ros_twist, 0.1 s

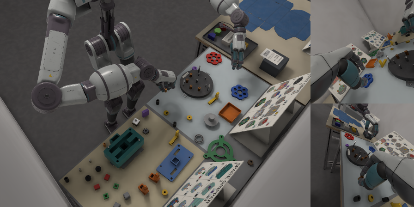R 435 8 936, 2 4 -100, 45 89 4, 0, tips 21 43 153, 24 72 154, 8 54 83. L 569 388 969, 35 -32 -88, -66 58 -48, 30, tips 21 -33 153, 30 -83 155, 6 -83 155. Base. Camera 1111 -699 2249, -41 38 -83, 65 76 3

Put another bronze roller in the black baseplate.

right_twist: {linear: {x: 0.084, y: 0.192, z: 0.083}, angular: {x: 0.00, y: 0.00, z: 0.00}}
right_gripper: {position: 0.000}
right_thumb: {thumb_x: 0.000, thumb_y: 0.000, thumb_z: 0.000}
right_index: {index_x: 0.000, index_y: 0.000, index_z: 0.000}
right_middle: {middle_x: 0.000, middle_y: 0.000, middle_z: 0.000}
left_twist: {linear: {x: 0.000, y: 0.000, z: 0.000}, angular: {x: 0.00, y: 0.00, z: 0.00}}
left_gripper: {position: 0.030}
left_thumb: {thumb_x: 0.000, thumb_y: 0.000, thumb_z: 0.000}
left_index: {index_x: 0.000, index_y: 0.000, index_z: 0.000}
left_middle: {middle_x: 0.000, middle_y: 0.000, middle_z: 0.000}
cmd_vel: {linear: {x: 0.000, y: 0.000}, angular: {z: 0.00}}
